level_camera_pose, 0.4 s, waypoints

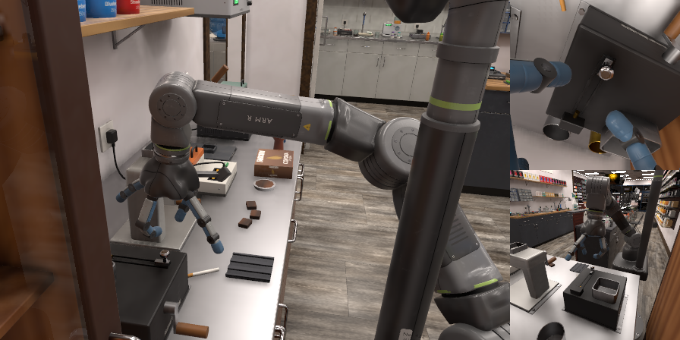R -149 416 645, -12 99 7, -49 0 -87, 45, tips 0 -36 138, 114 0 129, 0 25 133, -114 0 129. Camera 596, 1 41 91, 100 -4 0
R463604411488599507451500413045t500500500i500500500m500500500r500500500

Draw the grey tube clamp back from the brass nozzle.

R462604411487599508451501413026t500512494m500492500
